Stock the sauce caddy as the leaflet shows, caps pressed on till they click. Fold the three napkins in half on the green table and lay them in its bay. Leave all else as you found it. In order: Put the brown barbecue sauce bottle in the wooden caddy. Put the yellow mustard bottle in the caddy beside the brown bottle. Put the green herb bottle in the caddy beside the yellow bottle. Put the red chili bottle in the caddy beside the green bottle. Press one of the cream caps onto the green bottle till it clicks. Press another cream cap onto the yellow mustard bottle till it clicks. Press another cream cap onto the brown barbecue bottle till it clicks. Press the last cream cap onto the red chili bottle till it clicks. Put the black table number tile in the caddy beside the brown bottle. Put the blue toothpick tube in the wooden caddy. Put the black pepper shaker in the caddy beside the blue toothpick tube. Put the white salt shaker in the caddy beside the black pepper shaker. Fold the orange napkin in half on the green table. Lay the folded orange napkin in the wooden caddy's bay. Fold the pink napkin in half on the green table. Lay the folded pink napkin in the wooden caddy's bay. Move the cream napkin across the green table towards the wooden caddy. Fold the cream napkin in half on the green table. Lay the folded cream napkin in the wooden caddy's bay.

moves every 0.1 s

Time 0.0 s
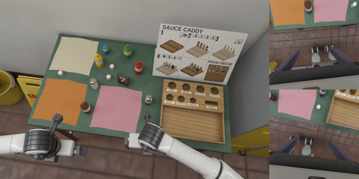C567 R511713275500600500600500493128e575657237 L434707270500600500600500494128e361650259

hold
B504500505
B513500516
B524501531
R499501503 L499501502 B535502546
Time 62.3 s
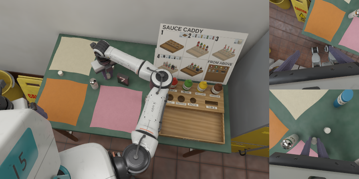C567 R463751376500600500585500552023e526679334 L390707299500600500593500537128e328649258

R500466500
R501460500
R502457500
R505457499500502500500
R515461497500505500500
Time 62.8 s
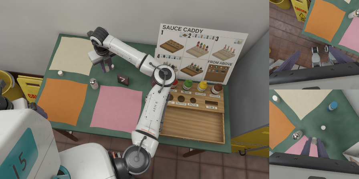C567 R465729376500600500586500551023e527671334 L390707299500600500593500537128e328649258

R527467495500508500500
R537479493499511500500
R544489492499513500500
R547495491499514500500
R549498491499515499500
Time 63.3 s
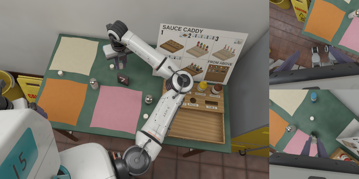C567 R486718372499600500595501531023e543668326 L390707299500600500593500537128e328649258

R549499491500515499500
R548499491500514500500
R548499491499514500500
R549499491499514499500
R549499492500515499500
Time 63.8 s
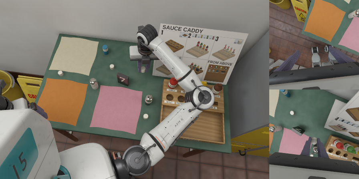C567 R513717367500600500600500503023e559671312 L390707299500600500593500537128e328649258

R548499491500515500500
R548499491499514500500
R548498492499514499500
R549498492500515499500
R549499491500515499500
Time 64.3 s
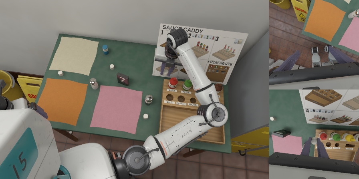C567 R540717363500600500597500475023e569673298 L390707299500600500593500537128e328649258

R548499491500514500500
R547499491500514500500
R544499492500513499500
R539502493500512499500
R527509495500508499500e504504491
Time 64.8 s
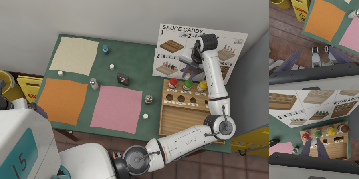C567 R565717358499600500587501450023e574674288 L390707299500600500593500537128e328649258

R515516497500504499500e504505493
R507516500500502499500e503503495
R502511500e502501496
R500506500e502500498
Re501500499
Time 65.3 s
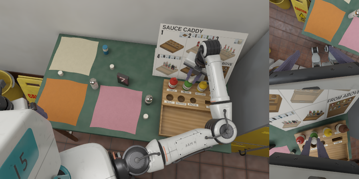C567 R570723357500600500585500447023e575675285 L390707299500600500593500537128e328650258

hold
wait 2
R499500501
R499502502
R500503501
R500503500
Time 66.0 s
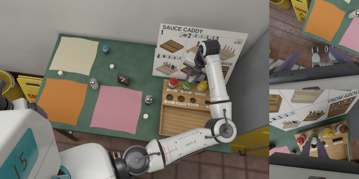C567 R569724358500600500585500447023e575675286 L390707299500600500593500537128e328650258

R500503500
R500504500
R500504500
R500503500
R500503500
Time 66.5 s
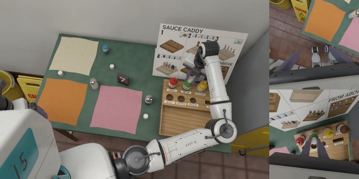C567 R569726358500600500585500447023e575675285 L390707299500600500593500537128e328650258

R500503500
R500502500
R500502500
hold
R500501500
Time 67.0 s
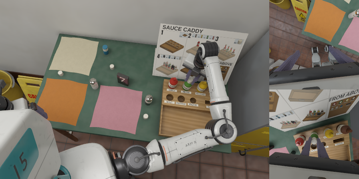C567 R569727358500600500585500447023e575675285 L390707299500600500593500537128e328650258

R500502500
hold
R500502500
hold
R500502499
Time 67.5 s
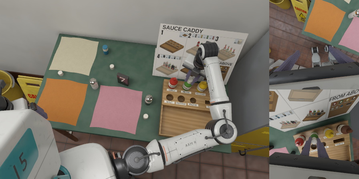C567 R569728358500600500585500447023e575675285 L390707299500600500593500537128e328650258

R500503500
R500504500
hold
R500505500
R500506500
hold
R500506499
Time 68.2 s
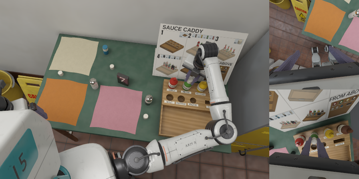C567 R569728358500600500585500447023e575675284 L390707299500600500593500537128e328650258

R500507499
R500508499
hold
R500509499
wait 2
R500506500
R500503500
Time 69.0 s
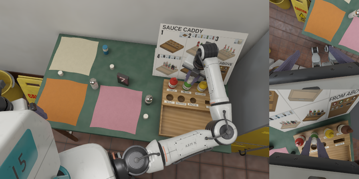C567 R569728358500600501585500447023e575675284 L390707299500600500593500537128e328650258

R500501500
R500498499
hold
R500498500
hold
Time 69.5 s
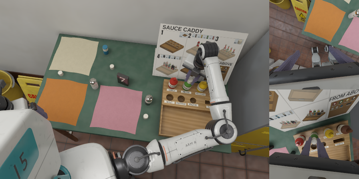C567 R569728358500600500585500447023e575675284 L390707299500600500593500537128e328650258

hold
R500500500
R500501500500500500522
hold
hold
hold
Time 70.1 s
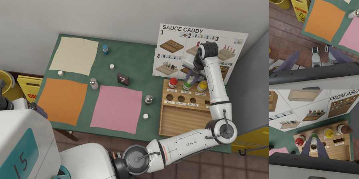C567 R569728358500600500585500447034e575675285 L390707299500600500593500537128e328650258

hold
hold
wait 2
R500494500
R500487500
R499480500
